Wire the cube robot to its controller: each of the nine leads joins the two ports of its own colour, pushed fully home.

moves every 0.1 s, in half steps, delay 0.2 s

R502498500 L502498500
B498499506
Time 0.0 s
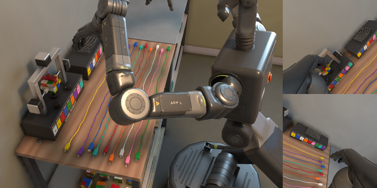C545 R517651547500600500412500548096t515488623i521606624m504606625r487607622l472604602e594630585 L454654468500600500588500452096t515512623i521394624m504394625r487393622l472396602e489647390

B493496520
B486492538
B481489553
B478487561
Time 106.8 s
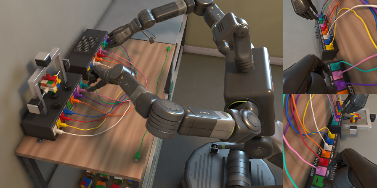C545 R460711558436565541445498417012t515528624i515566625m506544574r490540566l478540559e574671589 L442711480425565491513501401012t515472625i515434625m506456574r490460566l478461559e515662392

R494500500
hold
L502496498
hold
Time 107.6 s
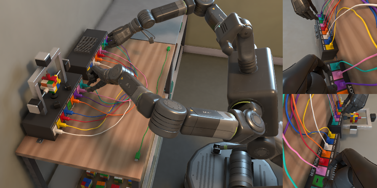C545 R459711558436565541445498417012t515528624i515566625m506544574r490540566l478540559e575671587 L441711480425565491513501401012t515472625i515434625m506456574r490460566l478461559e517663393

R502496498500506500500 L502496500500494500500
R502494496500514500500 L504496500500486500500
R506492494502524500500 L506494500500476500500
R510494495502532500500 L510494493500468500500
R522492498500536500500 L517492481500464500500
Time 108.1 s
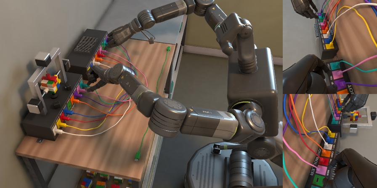C545 R459711559438565544441498419012t515528624i515566625m506544574r490540566l478540559e574670586 L441711480425565488517501401012t515472625i515434625m506456574r490460566l478461559e517662394

R538494503500536500500e504482494 L527494466500464500500
R561492505500536500500e518482503 L542494445498464502500
R579492510500536500500 L557496427498464502500e520474472
R595496513500536500500 L569496408500464500500e527474454
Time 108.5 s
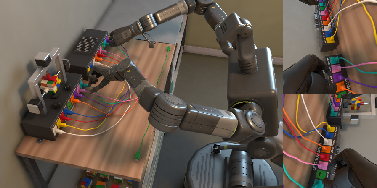C545 R463710559449565557425499434012t515528624i515566625m506544574r490540566l478540559e574666585 L444710476430566472538501408012t515472625i515434625m506456574r490460566l478461559e517660396

R608498516500536500500 L576498398500464498500e530478446
R618500517502536498500 L582500387498464498500e525500430
R624500519502536498500e550520528 L587500381498464498500e524512424
R628504520500538498500 L589504375498462500500e524522420
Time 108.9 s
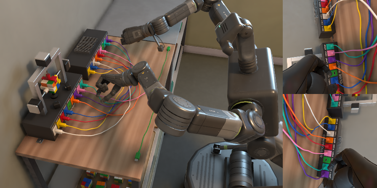C545 R481710562464565567411498454012t515528624i515566625m506544574r490540566l478540559e582665588 L457710460438565456559501419012t515472625i515434625m506456574r490460566l478461559e523655388

R630510522500538498500 L589508375498462500500e526528420
R624516523500536498500e544528521 L585518377498462498500
R618526521500536496500e536536521 L581526381498464498500
R600532518500538496500e515534515 L569532400498464498500
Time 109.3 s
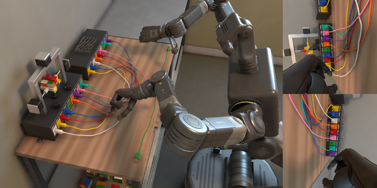C545 R506711567481565574403498477012t515528624i515566625m506544574r490540566l478540559e593668594 L475711436450565442577502436012t515472625i515434625m506456574r490460566l478461559e528659372

R579532516502538498500e498514504 L554534420498464498500
R557534512502536498500e480504496 L538534441498462498500
R539530509500536496500e469490490 L525532456498464498500
R525524506500530496500e467482486 L516522473498470498500
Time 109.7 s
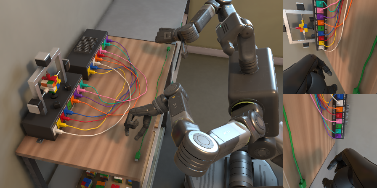C545 R527716572500565576400498501012t515528624i515566625m506544574r490540566l478540559e598674597 L489716416465565432590501456012t515472625i515434625m506456574r490460566l478461559e533663362

R514516503500522498500e471488488 L509516483500478498500e488496521
L506508494500488500500e493492515
R504502500 L504500498500494500500
R502498500500502500500 L502498500
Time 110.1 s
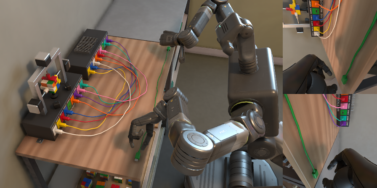C545 R533721573516564575402499521012t515528624i515566625m506544574r490540566l478540559e593672595 L494721409481564426597500475012t515472625i515434625m506456574r490460566l478461559e531664364

hold
hold
R502498500
hold
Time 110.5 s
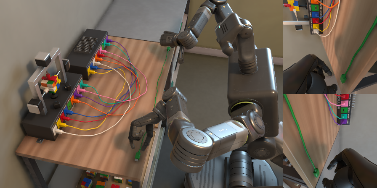C545 R533722573517564574403500523012t515528624i515566625m506544574r490540566l478540559e592672595 L494722409483564425598500478012t515472625i515434625m506456574r490460566l478461559e531663365

hold
R502500502
hold
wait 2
R502514498 L502516500500502500500
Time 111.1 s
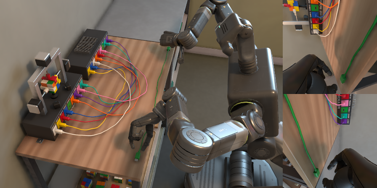C545 R533722574517564575403500523012t515528624i515566625m506544574r490540566l478540559e592672595 L494722409483564425598500478012t515472625i515434625m506456574r490460566l478461559e531663365

R502530498 L502532500
R502540498 L502540500500504500500
R500534500t500503500i500497500 L500534500t500496500i500502500
R502522500t500505500i500495500 L502524498t500494500i500504501
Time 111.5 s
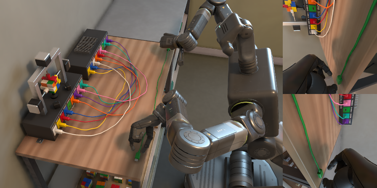C545 R533726574518564575403500523012t515528624i515566625m506544574r490540566l478540559e591674595 L494726409482564425597500477012t515472625i515434625m506456574r490460566l478461559e530665366

R502512500i500495500 L502512498
Rt500505500i500495500e496496496 Lt500495500i500505500
Rt500499500 Lt500495500i501508500
Rt501504499i501496499m500500499r500500499 Lt501498499i501505499
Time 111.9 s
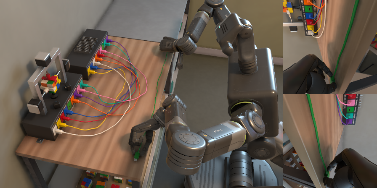C545 R533730574517564575403500523006t515532624i515562626m506544575r490540566l478540559e590676596 L494730409481564426597500476006t515468625i515436626m506456574r490460566l478461559e528667366

R500496498500498500500t501508497i501492497m500500497r500500497l501500498 L500498500500502500500t501494498i501507498m500500499
R498482498500490500500t501506498i501495498 L500484502500510500500t502490496i502510496m500500497r500500498l501499498
R494464496500480500500m500500497r500500497l501500497 L496466506500520500500t501486496i502513496r500500497
R486446495500466500500m500500497r500500497 L489448515500534500500t501491497i502509497m500500497l501499497
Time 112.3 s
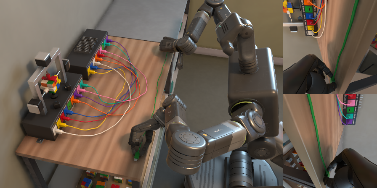C545 R533730574517564575402500522005t515532624i516560625m506544573r490540565l479540558e590675595 L493730409481564426597500475004t515467625i515439626m506456574r490460566l478461559e528667366

R471440494500456500500m500500497l500500498 L480440524502544500500t500494498i500506498m500500497r500500497e540510449
R449440492500450502500m500500497r500501498l500501498 L461440539502550500500i501506498m500500497r500500497l500500498e529528456
R425442490500448502500t501506498i501494498m500500497r499501498e531514510 L442442553502550502500t501492498i501507498m500500497l500500498e514528471
R403456487498448500500t501507498i501493498m500500497r499501498l500501498 L423456570500550502500t501491498i501509498m500500497r500500497l500500498
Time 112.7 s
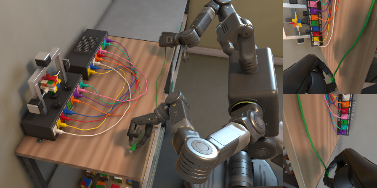C545 R528720573499564577400500499005t515532624i516561625m506544569r491540561l479540555e599675598 L490721413464565433588500453004t515467624i515439626m506456570r490460562l479460556e534667359

R395468488498452500500t501508498i501492498m500500497r500500497l500500498 L418466577500548502500t501489497i501510497m500500497l500499498
R425482490500468502500t501510497i501491497m500500497r500501497l500501498 L442482557500534500500t501489497i501511496m500500497r500499497l500499498
R465490495t501511497i501490497m500500497l500501498 L476492526t501488497i502512496m500500497l500499498
R496496496500496502500m500501498r500501498 Lt501488496m500500497l500499498
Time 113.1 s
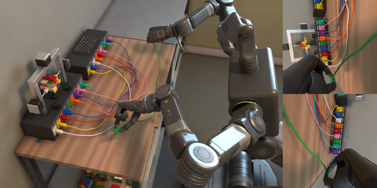C545 R509713570474565572406500466005t515533624i516560625m507544566r490541559l478541553e601676599 L474713427444564448569500427004t515466624i515439626m506456567r490460559l478459554e534670357

Rt501507498i501494498r500501499l500500499 Lt501491498i501508498m500499498r500499499
Rt501504500i501496499 Lt501494498i501505498r500498500
Rm500499502r500500501l501499501 Li501506498m500500501l501501501
R504500500t500504499r500500502l501499502 L504498498m500501502r500500502 B501500500
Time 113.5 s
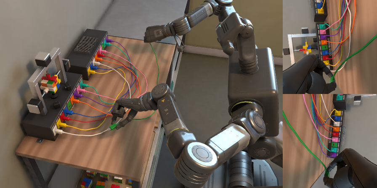C545 R507712569471564571407499463005t515533624i516561625m507545563r490542556l478542551e600676598 L473712429442565450566501425004t515466624i515439626m507455563r490459557l478458552e534670358

R510498497m500499503r500499502 L510498497m500501503l501501502 B504500500
R518498495 L518498495 B507500500
R522498494 L520498494 B510500500
R526498494 L523498492 B512500500
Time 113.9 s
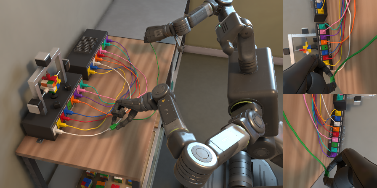C545 R507712569471564571407499463005t515532624i516561625m507544566r490542558l479541553e599676599 L473712429442565450566501425004t515467624i516439626m507456566r490458559l479459553e533670358

R526498494 L525498492 B513500500
R524498494 L526498494 B512500500
R520498494 L520498494 B509500500
L512498497
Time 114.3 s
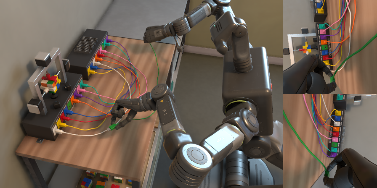C545 R506712569471564571407499463005t515532624i516561625m507544566r490541559l479541553e598678601 L472713429442565450566501425004t515467624i516439626m507456566r490458559l479460553e530671357

hold
hold
hold
hold
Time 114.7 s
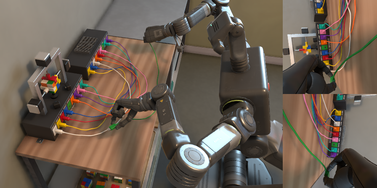C545 R507712569471564571407499463005t515532624i516561625m507544566r490541559l479541553e597678601 L473712429442565450566501425004t515467624i516439626m507456566r490458559l479460553e529671357

hold
hold
hold
R502498500500492500500 L502498498500508500500
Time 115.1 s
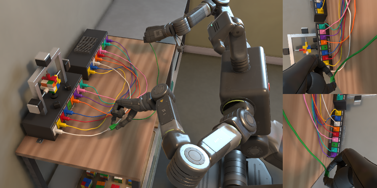C545 R506712570471564571407499463005t515532624i516561625m507544566r490541559l479541553e597678601 L473713429443565450566500425004t515467624i516439626m507456566r490458559l479460553e529671357

R502498500500484500500 L502498500500516500500
R498498500500472500500 L498496502500528500500
R490496499500464500500 L493496509500534500500
R468496496500460502500 L476496522502540502500
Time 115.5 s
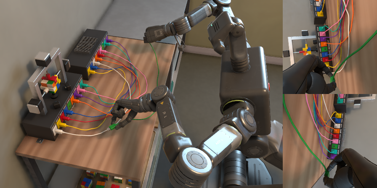C545 R506713569467564569410499457005t515532624i516561625m507544566r490541559l479541553e599680602 L472713429439565454561500421004t515467624i516439626m507456566r490458559l479460553e530672355

R443496492498460502500t501505499i500494498 L457498539502540502500t501492498i501508498
R413498491498460500500t501504499i500496499 L432498561502540500500t501491498i501509498m500500499r499499499l500499499e474492526
R391500488500460500500t501505499i500495499 L414498579500540500500t501490497i502510497m500499498r499499498e456478548
R375504490500460502500t501507498i501494498m500500499 L400502588500542502500t501489497i502512496l500499498e445480562
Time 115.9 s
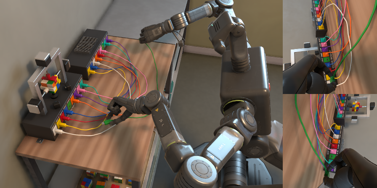C545 R498712568449565557424499435005t515532624i516560625m507544566r490541559l479541553e603683603 L466712435429565471538501408004t515466624i515439626m507456566r490458559l479459553e533676351

R371510490500460502500t501508498i501492498m500501498r499501499l500501499 L396510584502542502500t501488497i502513496m500499498r500499498e441486573
R385516495498460502500t501509498i501491497r499501498 L405520569502540500500
R408524501500460502500t501510497i501490497m500501498l500501498 L422524552502538500500t501488496l500500499
R434524507500462502500i502490496m500500498r500501498 L442526533502538502500m500500499r500500499
